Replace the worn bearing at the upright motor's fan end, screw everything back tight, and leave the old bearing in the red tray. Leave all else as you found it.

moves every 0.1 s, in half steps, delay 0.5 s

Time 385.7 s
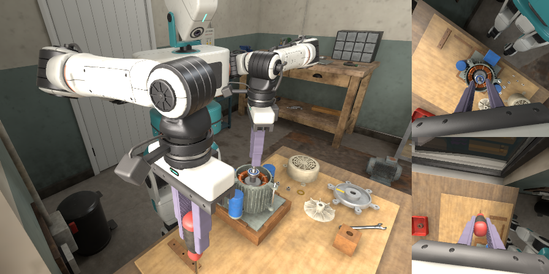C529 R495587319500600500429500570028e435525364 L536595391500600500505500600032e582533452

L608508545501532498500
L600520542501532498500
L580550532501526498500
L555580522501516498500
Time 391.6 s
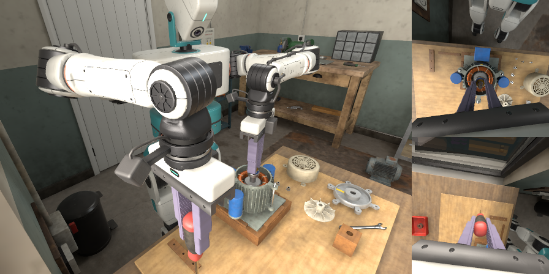C529 R495587319500600500429500570028e435525364 L534605391500600500552500585025e581538449

hold
hold
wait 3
L500500500
L500488500
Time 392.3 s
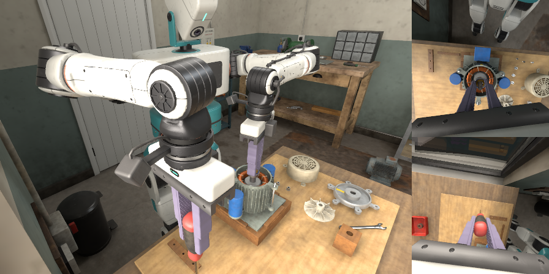C529 R495587319500600500429500571028e435525364 L534606391500600500552500585031e581539449

L500474500
L500456500
L502446501500500500530
L512454501
L529470504
L563484508
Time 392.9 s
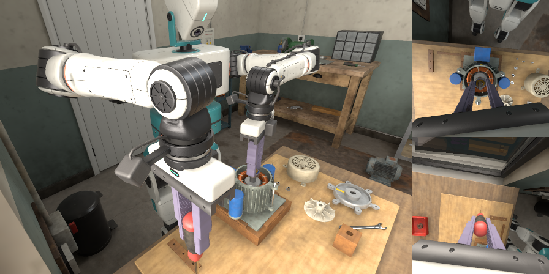C529 R495587319500600500429500571028e435525364 L534604391500600500552500585032e581538449

L593496514e542502545
L609502516e545504551
L616500516e542508552
L619500516e537512551
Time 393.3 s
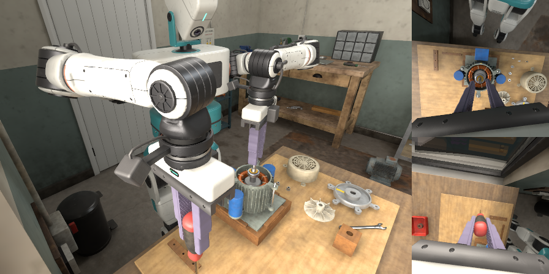C529 R495587319500600500429500571028e435525364 L536594391500600500552500585036e582534451

L619500516e531510546
L619500516e524508539
L617500515e519504536
L616500516
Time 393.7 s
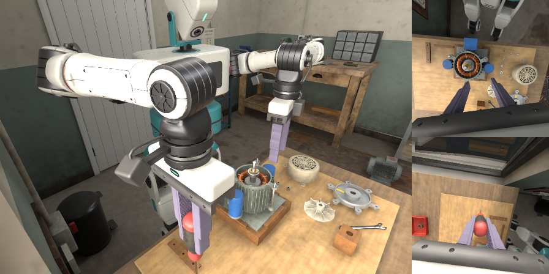C529 R495587319500600500429500570028e435525364 L557593394500600500552500585062e592535462

L618500517
L619504516
L614512515
L597538512
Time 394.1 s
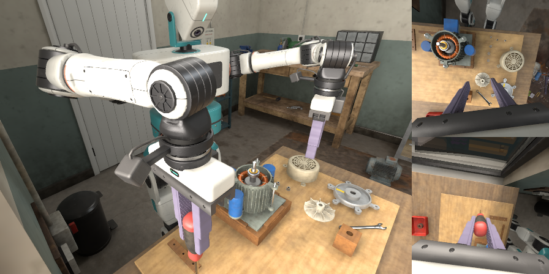C529 R495587319500600500429500571028e435525364 L584593397500600500552500585062e597537471

L573566508
L544592504e506538502
L517610500e507540505
L503618500
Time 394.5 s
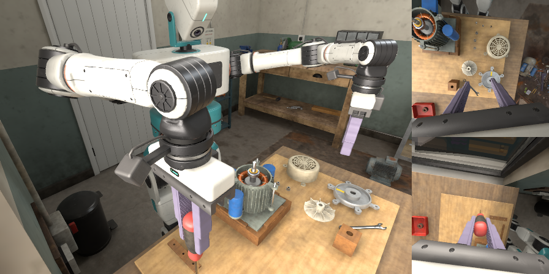C529 R495587319500600500429500570028e435525364 L610594400499600500552500585062e599539474

L498616499
L500600500
L500576497
L498542499
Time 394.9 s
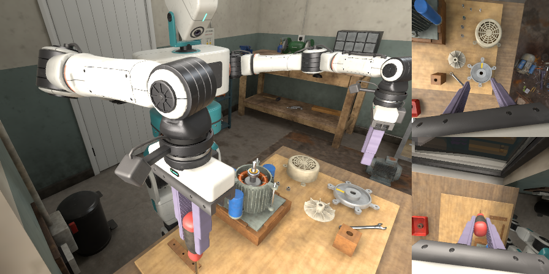C529 R495587319500600500429500571028e435525364 L624610402500600500552500585062e600547474

hold
hold
hold
hold
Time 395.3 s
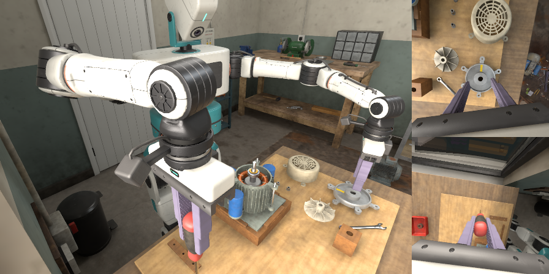C529 R495587319500600500429500571028e435525364 L624634402500600500552500585062e600558473

L501514498
L503528500
L500530500
L500522500
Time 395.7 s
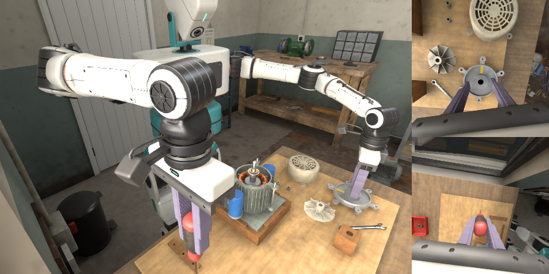C529 R495587319500600500429500571028e435525364 L624637402500600500552500585062e600559473

L500510500
hold
L500500500500500500460
L500500500500500500460
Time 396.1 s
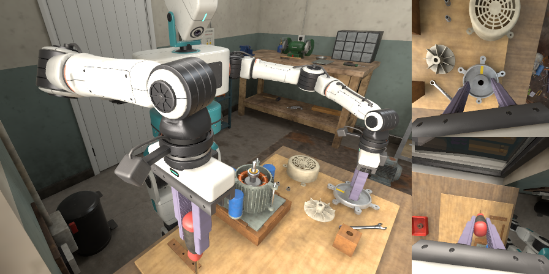C529 R495587319500600500429500570028e435525364 L624641402500600500552500585062e600561472

L500500500500500500460
L500500500500500500460
L500500500499500502490
L500500500499500502490
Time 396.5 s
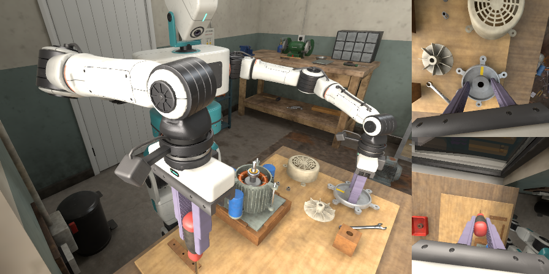C529 R495587319500600500429500571028e435525364 L624643402500600500552500585062e599562472

L500500500500500500490
hold
hold
hold
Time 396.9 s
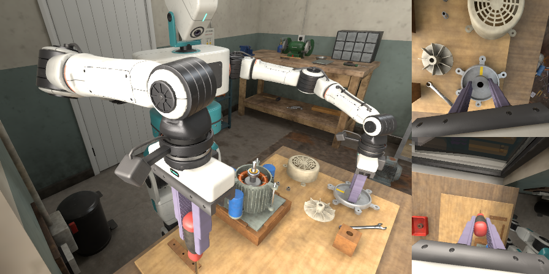C529 R495587319500600500429500571028e435525364 L624643402500600500552500585047e599562472

hold
L500488500
L500470500e504478505
L500438500
L500408500
L500390500
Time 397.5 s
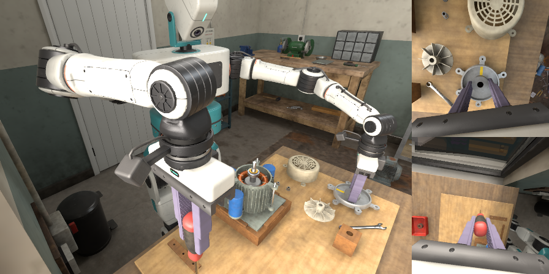C529 R495587319500600500429500571028e435525364 L624643402500600500552500585047e599562472

L500382500
L500378500e495444497
L498378499e490442493
L493378500e486442488
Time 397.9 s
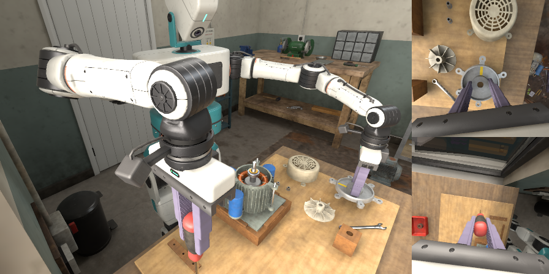C529 R495587319500600500429500571028e435525364 L624631402500600500552500585047e601555474

L484384498e483446486
L460404494e486456492
L431428490e491466499
L403460488e496480502
